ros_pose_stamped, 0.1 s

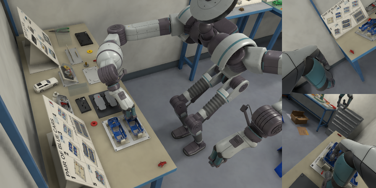R 691 129 34, -5 -1 -100, -20 98 0, 26, tips 24 26 133, 25 90 135, 9 54 93. L 498 605 173, 1 0 -100, -100 0 -1, 20, tips 22 -30 153, 22 -86 155, 9 -54 93. Base. Camera 1028 878 998, -35 -62 -70, -90 44 5
right_pose: {position: {x: 0.6911, y: 0.1288, z: 0.0338}, orientation: {x: 0.099, y: -0.995, z: 0.002, w: 0.026}}
right_gripper: {position: 0.0259}
right_thumb: {thumb_x: 0.0243, thumb_y: 0.0258, thumb_z: 0.1333}
right_index: {index_x: 0.0250, index_y: 0.0902, index_z: 0.1350}
right_middle: {middle_x: 0.0088, middle_y: 0.0542, middle_z: 0.0928}
left_pose: {position: {x: 0.4975, y: 0.6047, z: 0.1731}, orientation: {x: -0.707, y: 0.707, z: -0.004, w: 0.001}}
left_gripper: {position: 0.0200}
left_thumb: {thumb_x: 0.0216, thumb_y: -0.0296, thumb_z: 0.1531}
left_index: {index_x: 0.0223, index_y: -0.0863, index_z: 0.1549}
left_middle: {middle_x: 0.0089, middle_y: -0.0537, middle_z: 0.0929}
base: {forward: 0.0000, left: 0.0000, turn_left: 0.000}

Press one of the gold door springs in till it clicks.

right_pose: {position: {x: 0.6897, y: 0.1285, z: 0.0319}, orientation: {x: 0.073, y: -0.997, z: 0.003, w: 0.027}}
right_gripper: {position: 0.0268}
right_thumb: {thumb_x: 0.0244, thumb_y: 0.0265, thumb_z: 0.1341}
right_index: {index_x: 0.0247, index_y: 0.0914, index_z: 0.1358}
right_middle: {middle_x: 0.0088, middle_y: 0.0542, middle_z: 0.0929}
left_pose: {position: {x: 0.4977, y: 0.6046, z: 0.1732}, orientation: {x: -0.707, y: 0.707, z: -0.004, w: 0.001}}
left_gripper: {position: 0.0201}
left_thumb: {thumb_x: 0.0215, thumb_y: -0.0298, thumb_z: 0.1539}
left_index: {index_x: 0.0221, index_y: -0.0858, index_z: 0.1548}
left_middle: {middle_x: 0.0089, middle_y: -0.0539, middle_z: 0.0926}
base: {forward: 0.0000, left: 0.0001, turn_left: 0.000}
